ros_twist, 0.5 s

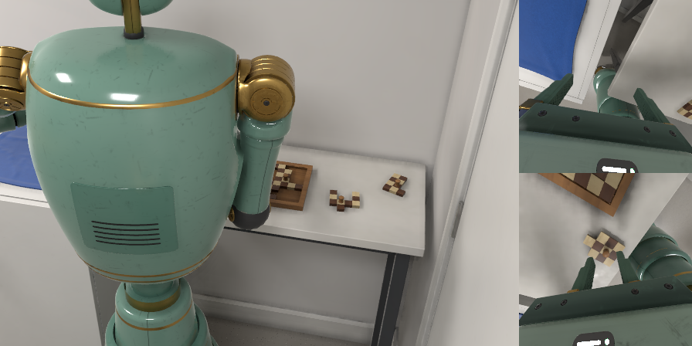R 318 -93 57, 0 0 -100, -86 -51 0, 40. L 366 185 73, 0 0 -100, 0 -100 0, 110. Base. Camera -1075 -247 1119, 81 1 -59, 3 -100 3

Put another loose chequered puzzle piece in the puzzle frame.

right_twist: {linear: {x: -0.003, y: 0.002, z: -0.010}, angular: {x: 0.00, y: 0.00, z: 0.00}}
right_gripper: {position: 0.040}
left_twist: {linear: {x: 0.000, y: 0.000, z: 0.000}, angular: {x: 0.00, y: 0.00, z: 0.00}}
left_gripper: {position: 0.110}
cmd_vel: {linear: {x: 0.000, y: 0.000}, angular: {z: 0.000}}
